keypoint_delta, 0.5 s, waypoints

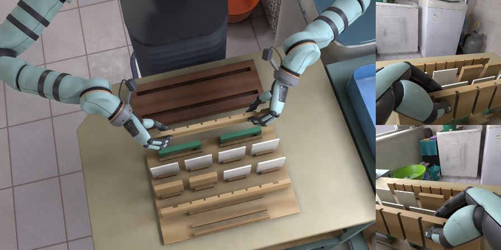R -109 1103 446, 74 64 23, 21 10 -97, 6, tips 13 31 104, 16 50 105, 4 49 105. L 104 1104 494, -76 64 -11, -23 -10 97, 6, tips 13 -32 103, 16 -50 105, 4 -50 105. Base. Camera 1232, -5 92 39, 100 5 0

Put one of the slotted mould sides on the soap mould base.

R482531570496494518493499531t501523490i500485494m500490495 L484534568495492520492497533t503474486i500519491m500509495 B500500500
